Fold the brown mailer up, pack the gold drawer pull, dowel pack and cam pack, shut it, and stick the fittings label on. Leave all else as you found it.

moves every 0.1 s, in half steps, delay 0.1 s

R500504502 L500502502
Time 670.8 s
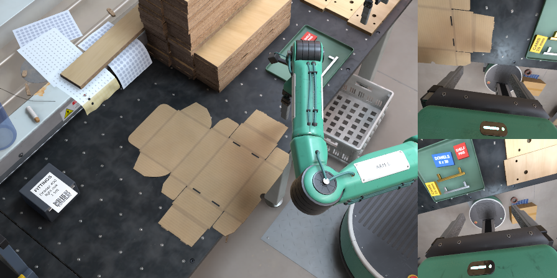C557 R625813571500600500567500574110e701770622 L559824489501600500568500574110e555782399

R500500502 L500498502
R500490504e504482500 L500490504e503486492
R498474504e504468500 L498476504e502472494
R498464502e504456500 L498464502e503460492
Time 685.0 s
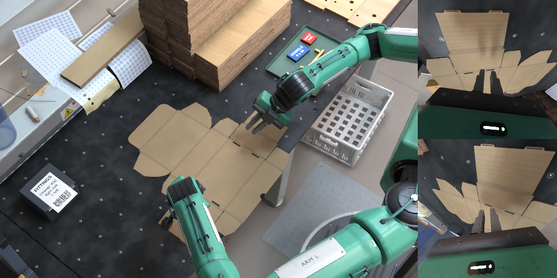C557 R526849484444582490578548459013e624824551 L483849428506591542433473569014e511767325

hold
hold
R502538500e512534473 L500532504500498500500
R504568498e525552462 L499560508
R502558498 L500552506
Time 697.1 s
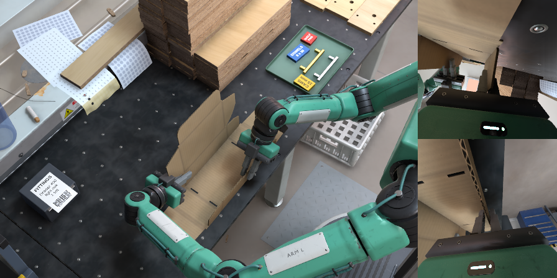C557 R522854446470585457579498439023e613846507 L479850449559539571421508561003e509799349

R545496568481500519520
R552500578476500520500e605524548
R555504576472500520500e611520544
R551508574472500520500e612514532
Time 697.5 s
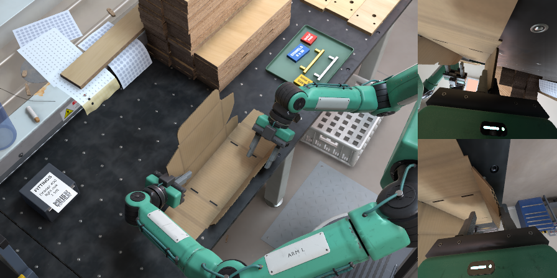C557 R532853459458572446579500439054e632851515 L479850449558539571421508561003e509799349

R541510569472500522500e603510522
R522512560472500522500
R498512554472500520500
R466508548483500513500
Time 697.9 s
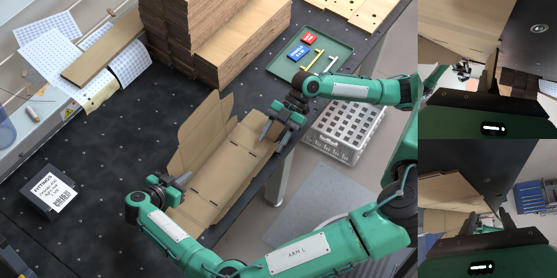C557 R539854472448552432579500439054e654853521 L479850449558539571421508560003e509799349

R441504540 L500508500
R433502517
R436504493
R450504470
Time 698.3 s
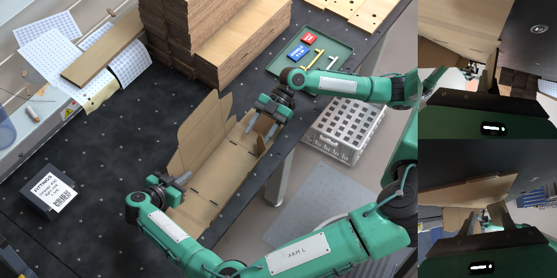C557 R527855478446546430579500439054e648852522 L479850449558539572420508560003e509799348

R461502459
R469502456
R475502458
R484502475
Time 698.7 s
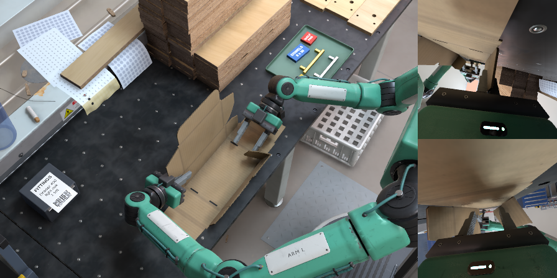C557 R520855469446547430579500439054e639852517 L479850449559539571421508561003e509799349

R496502500
R517502545
R536504583498500500526
R547504600
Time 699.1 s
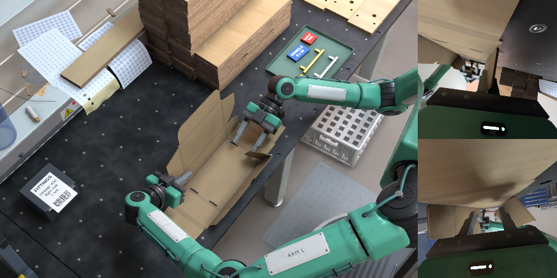C557 R521855473446547430579500439057e639852517 L479850449559539571421508561003e509799349

R549502596500500500540
R528502580500500500530
R502502556500500500507
R477502508
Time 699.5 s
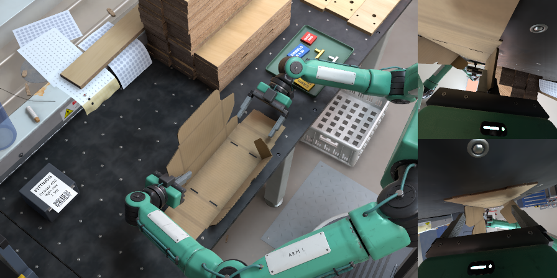C557 R529855491446546430579500439110e649850526 L479850449558539571421508561003e509799349

R466504465500500500479
R481504456
R502502470500500500480
R516502477
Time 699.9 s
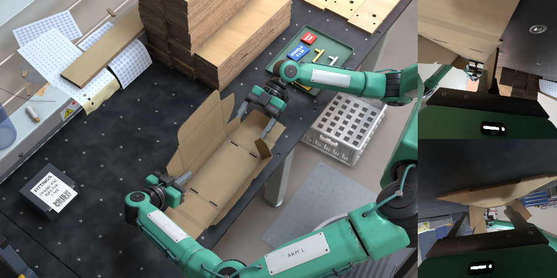C557 R524855486446546430579500439089e644850525 L479850449559539571421508561003e509799349

R514504477500500498483
R499502466
R483502455
R473502454
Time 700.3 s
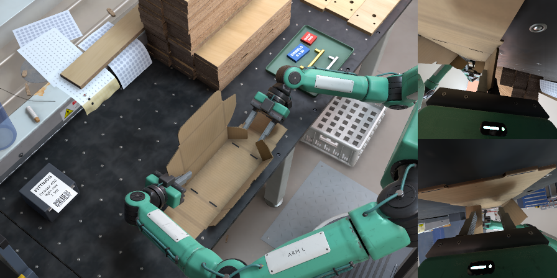C557 R526855479446547430579500439052e646852522 L480850449559539571421508561003e509799349

R467502459500500500506
R465502461
R469504464
R480502476
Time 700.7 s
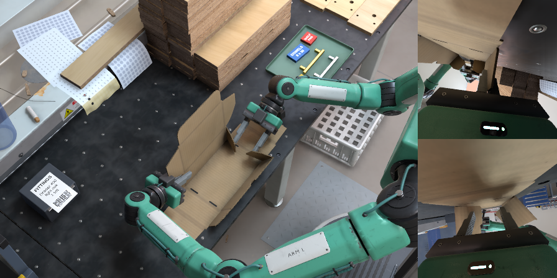C557 R519855469446547430579500439058e639852517 L479850449559539571421508561003e509799349

R494502496498500500489
R514496523
R533490547500500500479
R540488557
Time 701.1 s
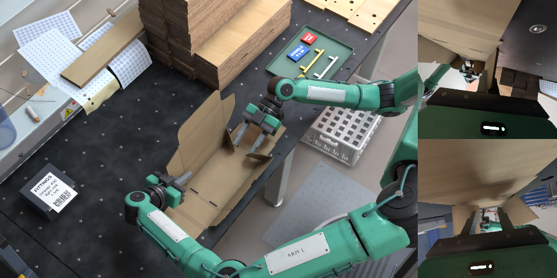C557 R520854470446547430579499439038e638853516 L479850449559539571421508561003e509799349

R538490553
R524494532
R507500513
hold
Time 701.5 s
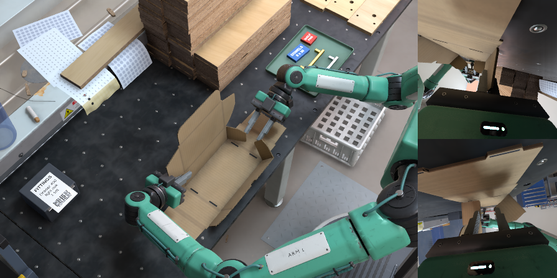C557 R527851478446547430579500439036e645852522 L479850449559539571421508561003e509799349

hold
hold
hold
R498504504
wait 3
R504490506528488504503
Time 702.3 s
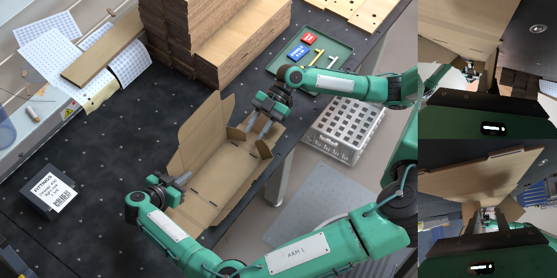C557 R527851479446547430579500439036e645852522 L479850449559539571421508561003e509799349

R507476509558476508506
R509470511570472509500
R509474509570472507504
R508478505570474507500
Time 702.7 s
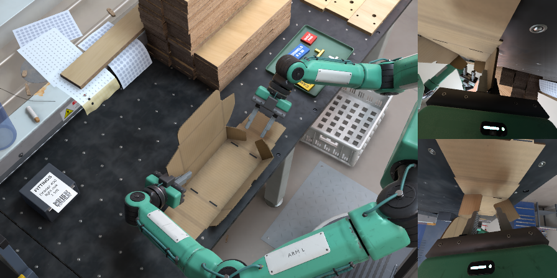C557 R528846480453570446587526458046e638845531 L479850449559539571421508561003e509799349

R504480500570474507504
R502484494568472507500
R501486490568472507504e421450514
R499488488568472507500e419448506
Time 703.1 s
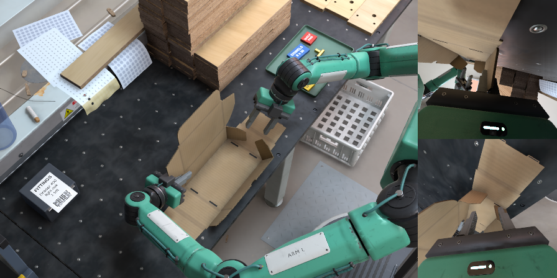C557 R529842479456587478590544496054e625836539 L479850449559539571421508561003e509799349

R497490486570472507504e418450494
R497492484570472509500e419454486
R497494484568474509503e421454482
R495498486568474507500e425454478
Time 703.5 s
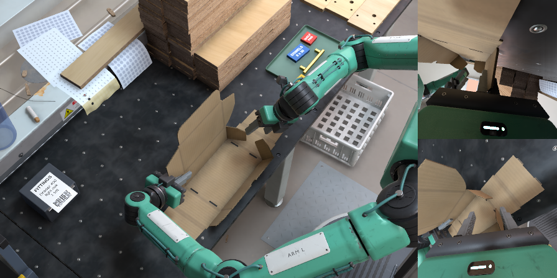C557 R529839476451586515583541537061e609825540 L479850449559539571421508561003e509799349

R493506487568472507500e430454473
R491522489568472507500e438458471 L502508502504500504500
R489538491566474507500e446468466 L502508502506500506500
R486560495556478506500e460484465 L502508500506500506500
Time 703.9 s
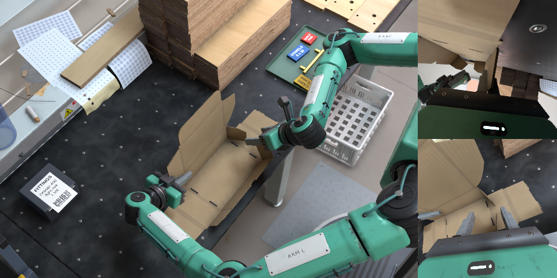C557 R528841473440567543570518569061e596815537 L480850449558539572421506561003e509799348

R484576501544482505500e474498468 L502508500504500506500
R486562505524490504500e486506475
R489538507506496498500 L500508502502500502500
R489518511495500492500
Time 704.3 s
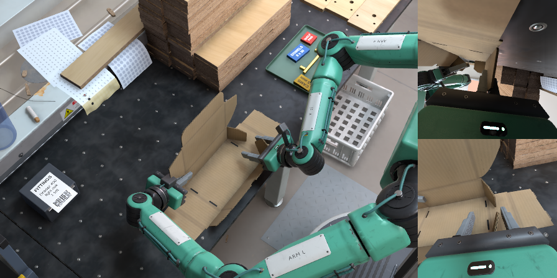C557 R525853472432551553562500579061e591813532 L480850448557539572421502561003e510799347

R478514520491502487500
R472514524489502485500
R472520524489502485500
R474524524489502487500 L504508504
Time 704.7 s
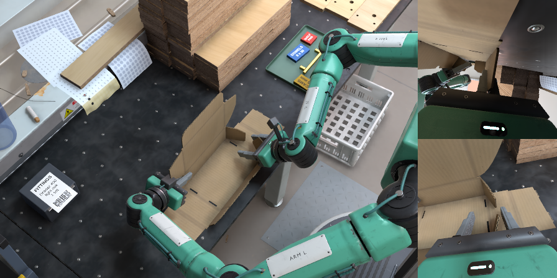C557 R522855474437561548561500580061e592813534 L480850448556539573420501561003e510799347

R476530524491502487500
R483528519494502494500e494498496
Re493500491
hold
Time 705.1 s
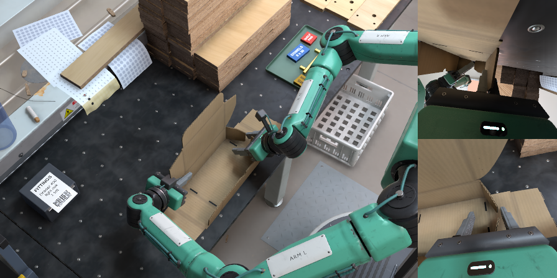C557 R518856477443570543561501579061e593812536 L480850448556539573420501560003e510799347

R497520508504502502500
hold
hold
R496520506504502504477
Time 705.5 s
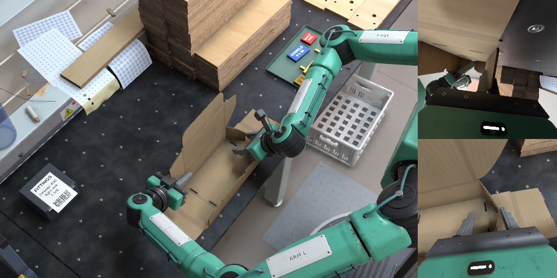C557 R518856477444571543561500579061e593811537 L480850448556539573420501560003e510799346

R494520504504502504460
R494520500506502504461
R494520500506502504468
hold
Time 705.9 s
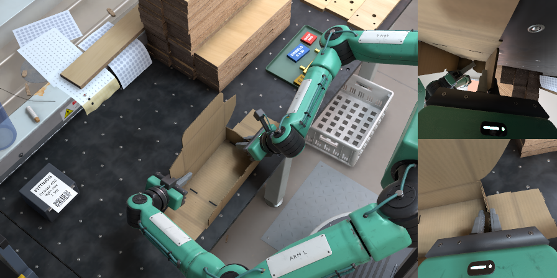C557 R518856477444570543561500579005e593811536 L480850448556539573420501560003e510799346

hold
hold
L498510500498498502521
L493512491496494504540
L478512466491496507534
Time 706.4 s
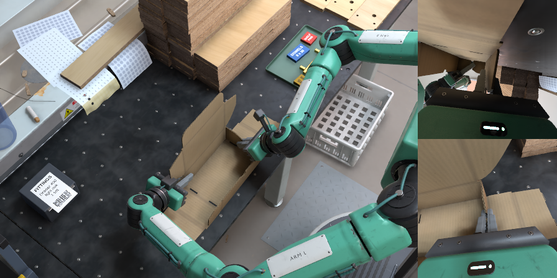C557 R518856477443570543560500580003e593811536 L479851448555540573420501559021e510799346

L466510443489500509524
L471514432492500505500
L489516431
L522512443e520488441
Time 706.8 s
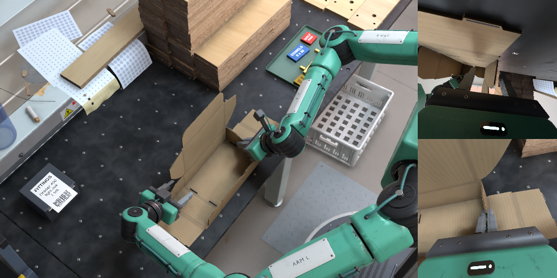C557 R518856477443570543560500580003e593811536 L475853435552547572419501558056e511797340

L551506464e523480436
L563504491e522488447
L559504514
L546504535
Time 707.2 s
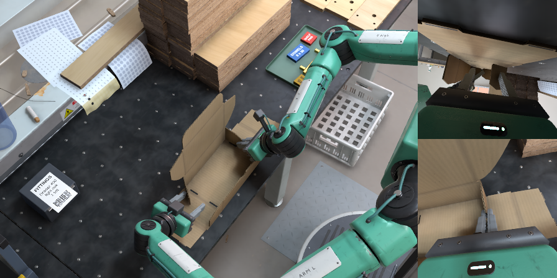C557 R517856477443570543560500580003e593811536 L485853429551547572419500558056e516794329

L533504547
L526502552
L522502550
L512502533
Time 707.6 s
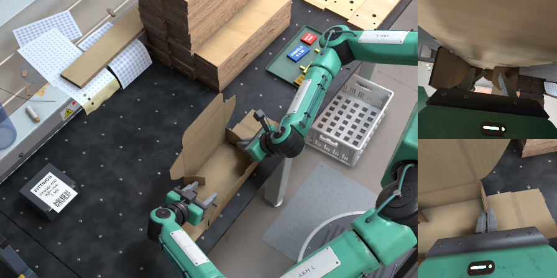C557 R518856477443570543560500580003e593811536 L493853438552547572419501558056e516795329

L500504506
L483504459
L466502419500500500524
L453502404e515480459
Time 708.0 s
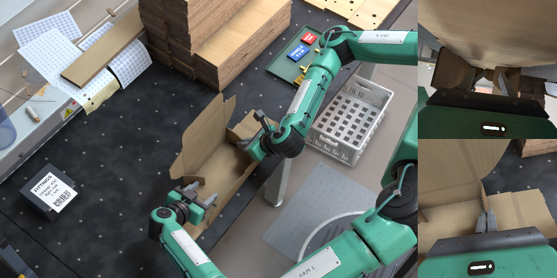C557 R518856477443570543561500580002e592811536 L493854437552547572419501558056e516796329

L451504406500500500540e510476467
L470502424e514482467
L498502448500500500508
L520504495
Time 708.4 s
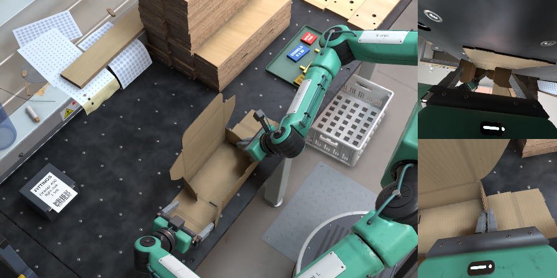C557 R517856477443570543560500580003e593811536 L484853416551547572419500558110e519792322

L527502540498502500479
R498522504 L514504549
L491504535500500500481
L482502527
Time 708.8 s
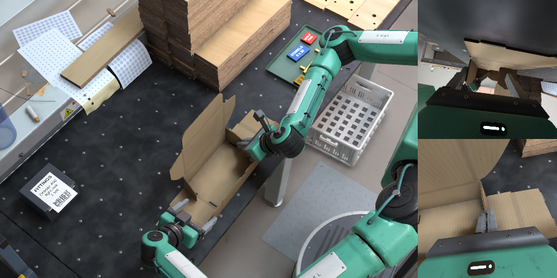C557 R517856477443570543561500580003e592811536 L488854421552547571419500559079e519792321

L482502529500500500483
L497502542
L510504551
L522504552
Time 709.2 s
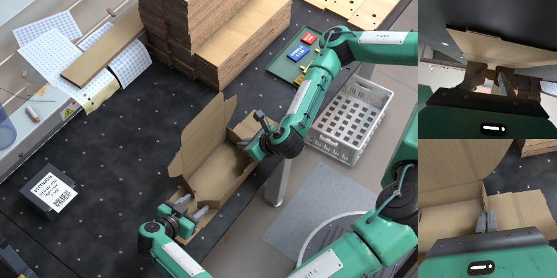C557 R517856477444570544561500579003e592811535 L487853428552547571419500559052e517794326

L528502550498498500512e495500508
L531500548494498504500e494490504
L531498548489500507530
L520498534489500507500
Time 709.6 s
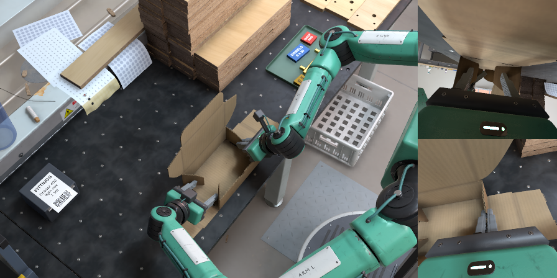C557 R517856476444570544561500579003e592811535 L493853438551550570419500558074e515794329

L507498517491500507500
hold
hold
L498504502
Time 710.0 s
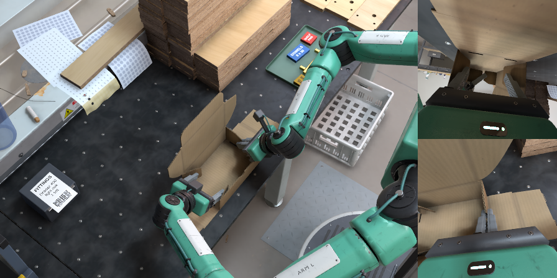C557 R517856476444570544561500579002e592811535 L495852441548556567419500558083e514792330

hold
hold
hold
L498504504
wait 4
L498502502498500500490
L496502498500500498490
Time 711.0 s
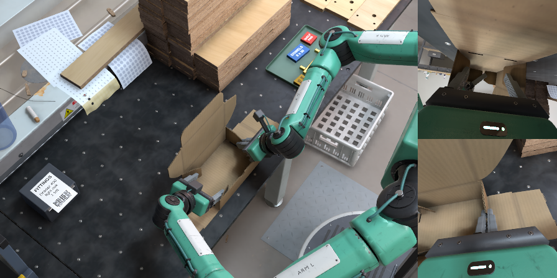C557 R517856476444570544561500579002e592811535 L495852441549556567419500558083e514792330

L492502493502500496490
L489502491504500496490
L487500489504500496478
L480498476504500496500
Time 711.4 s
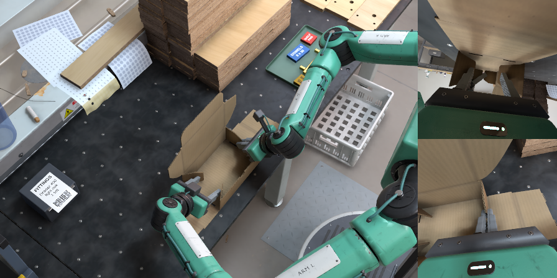C557 R517856476444570543561500579002e592811535 L494852439549554568419500558063e515793330

L471496464506500494493
L465494455506500494500
L467494459506500494500
L480498476504500496500
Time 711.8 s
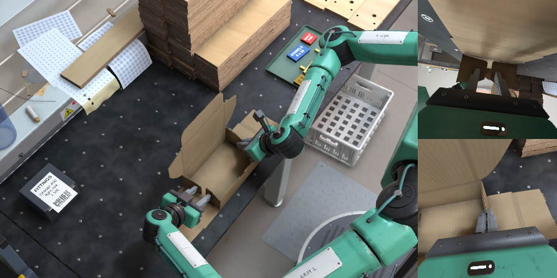C557 R517856476444570543561500579002e592811535 L488851431551549571419500558036e516793327

L492502493
hold
hold
hold
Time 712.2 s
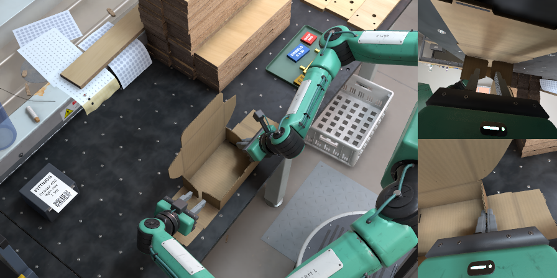C557 R517856476444570543561500579002e592811535 L486850428552547572419500558036e517793326

hold
L485490489503506512492
L474478474506514525483
L468472468508516531500
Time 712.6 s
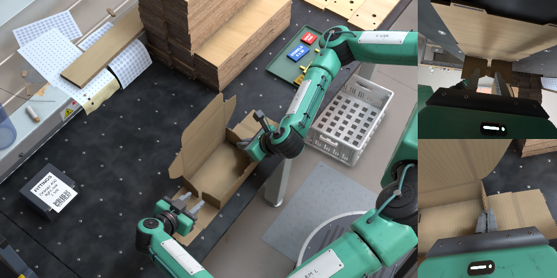C557 R517856476444570543561500579002e592811535 L484848426551549571421494561024e517792326

L470472470508516531491e504472478
L470472468506518531500
L468472468506518531497
L468476468508516531500
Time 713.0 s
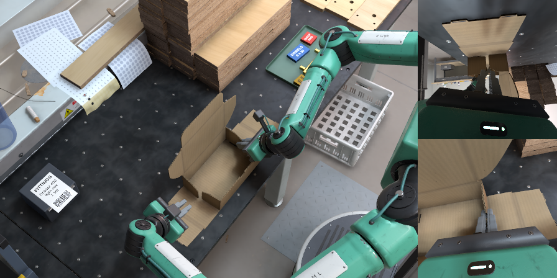C557 R517856476444570543561500579002e592811536 L478842418547557567433473569003e517787322

L468480466508516531495
R500520506499502510500 L465492463508516531500
R500520506493502514500 L459504459508516531500
R500520506491502515500 L457514453506516529500
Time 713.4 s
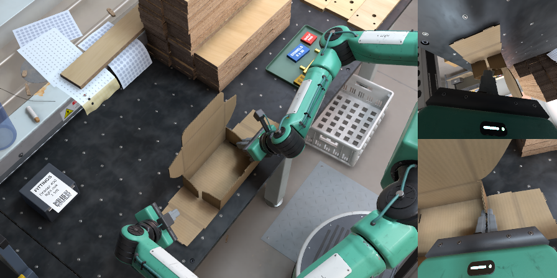C557 R517856477443570542561503579002e593812536 L471838410541563566450455574000e518784319

R500518506491502515500 L457522453506516529500
R500518506491500515500 L463532459508516531500
R500518506491502515500 L472540472508516531500
R500518506495502512500 L489550491508516531500
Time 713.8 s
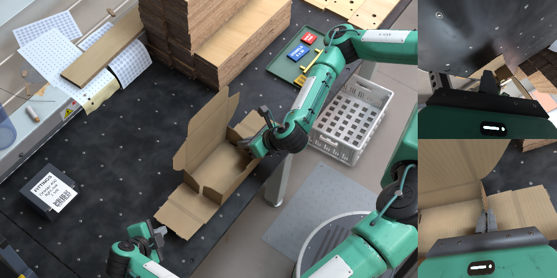C557 R518856477438570536561514578002e597813539 L463843400534568565471441576000e520784317

L505556512506516529500e508512495
L525556540504512522500e506510496
L538544559503508516500
R498520504506502502500 L523520548505504518500
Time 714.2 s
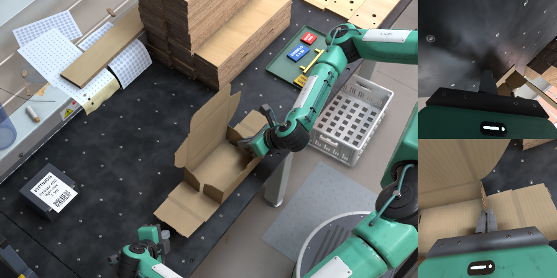C557 R518856477437570534560516578002e598814540 L466854404528570565491434575000e521787316

R496520502510502501500 L498496526506502525500
R496520502512502499500 L489490511508502527500
R496520502512502499500e480500476 L493494508508502525500
R496520502512502499500e480498476 L497494508508500525500
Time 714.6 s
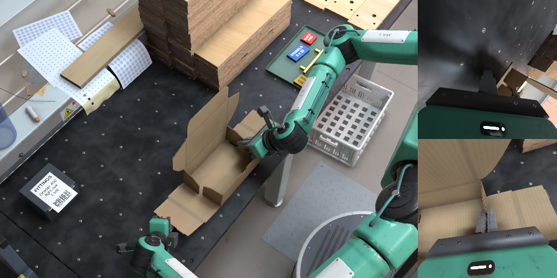C557 R518856477439570537561511579002e597813539 L467854409518571568503430572000e523787314

R496520502512502499500 L499490512508500527500
R498520504512502499500 L503484514506502527500
R498520504512502499500 L507476519506502525520
R498520504 L512462525508502527500
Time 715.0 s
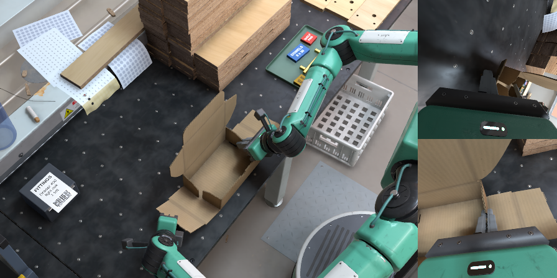C557 R517856476443570542561502580002e594812537 L467850411503569572519428567000e526785309

L520452534508502527540
R498520506504502504500 L521456538508502525528
L521466540508502525536
L521478542508502527500
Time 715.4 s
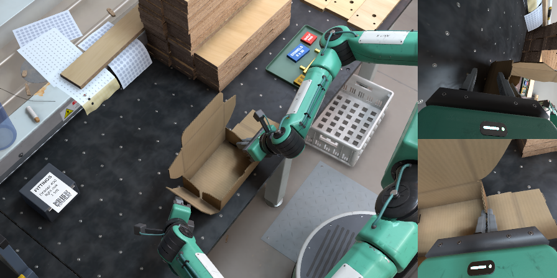C557 R517856476443570543561500580002e593811536 L472841418491564577534430562057e529781305

L521488544506502525500
L514496531505502514500
L505502514502500504500
hold
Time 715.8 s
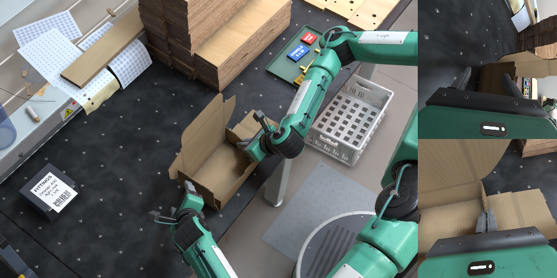C557 R517856476443570543561500579002e592811535 L475838424483558579545433559076e529781305

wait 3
L500504506
hold
hold
L500502506
hold
hold
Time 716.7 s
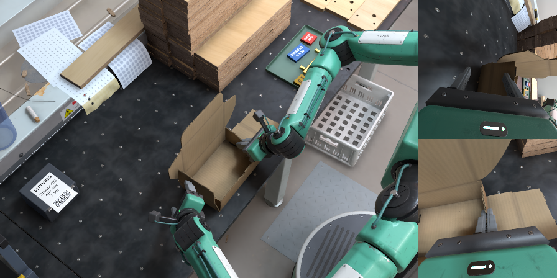C557 R517856476443570543561500579002e593811535 L476838424483558579544433559076e529781305

hold
L510510529508498497514
L520518552514496495497
L526518554512496495500e491518515
L527514546508498495481e493510510
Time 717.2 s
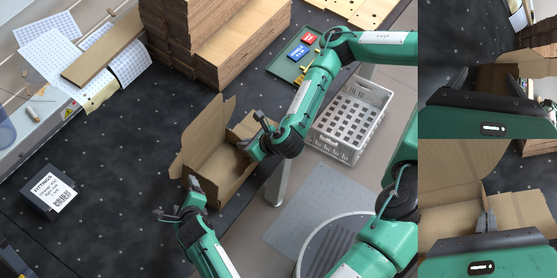C557 R517856476444570543561500579002e593811535 L478840429483554582542429556080e528784307

L527506542e491502509
L527506540496500502495e491504511
L522510534485502511500e489500513
R498520504504502504500 L514520521475502518500e489502513
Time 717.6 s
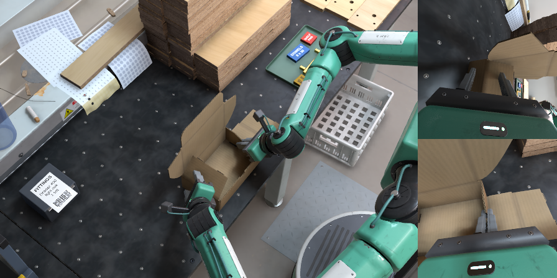C557 R517856476444570543561500579002e593812536 L483841437482552584541426554055e525786310

L509522515468500522500
L503524508468498522493
L500524506468500524500
L498526504468500524494
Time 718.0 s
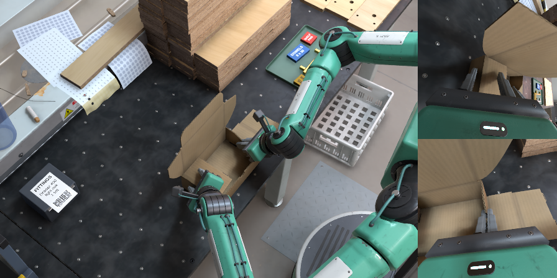C557 R517856476444570544561500579002e592812535 L486844440475563574549443565049e523788314

L496524502470500522500
L498522504470500522494
L496520502468500522500
L496524502468498522497
